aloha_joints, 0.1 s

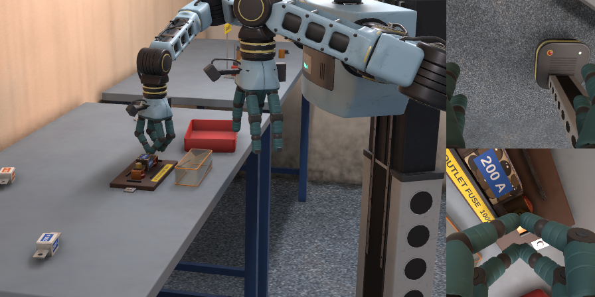R joints 102 55 -120 108 90 -68 105, 449 -241 905, 1 0 -100, 60 -80 1, 0, tips 19 -7 127, 19 6 128, -19 3 130, -19 -5 130. L joints 103 86 -81 121 -78 108 -53, 361 360 1106, 0 0 -100, 0 -100 0, 112, tips 19 66 131, 19 -66 131, -19 -66 131, -19 66 131. Torso joints 723. Base. Camera 710 1543 1466, -23 -93 -30, -97 24 0
[1.791, 1.508, -1.407, 2.112, -1.355, 1.890, -0.930, 1.00, 0.019, 0.066, 0.131, 0.019, -0.066, 0.131, -0.019, -0.066, 0.131, -0.019, 0.066, 0.131, 1.784, 0.958, -2.096, 1.892, 1.569, -1.192, 1.830, 0.00, 0.019, -0.007, 0.127, 0.019, 0.006, 0.128, -0.019, 0.003, 0.130, -0.019, -0.005, 0.130, 0.723, 0.000, 0.000, 0.000]

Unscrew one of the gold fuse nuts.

[1.791, 1.505, -1.407, 2.110, -1.355, 1.891, -0.930, 1.00, 0.019, 0.066, 0.131, 0.019, -0.066, 0.131, -0.019, -0.066, 0.131, -0.019, 0.066, 0.131, 1.776, 0.954, -2.097, 1.871, 1.578, -1.192, 1.568, 0.00, 0.019, 0.024, 0.103, 0.019, -0.037, 0.081, -0.019, -0.042, 0.075, -0.019, 0.040, 0.076, 0.723, 0.000, 0.000, 0.000]
